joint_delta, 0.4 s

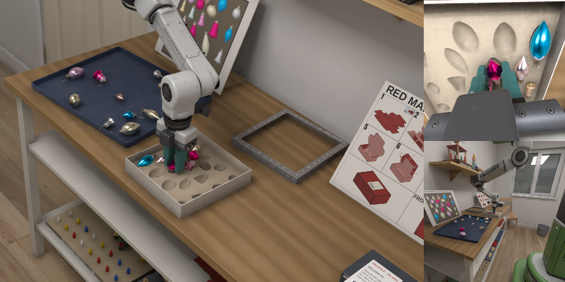R joints -7 67 117 94 -63 -67 72, 593 -279 39, 0 0 -100, -17 99 0, 25. Torso joints 549. Base. Camera -292 -1285 1087, 57 57 -59, 75 -66 9

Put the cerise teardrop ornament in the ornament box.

R501494503490503506507504 B500500500
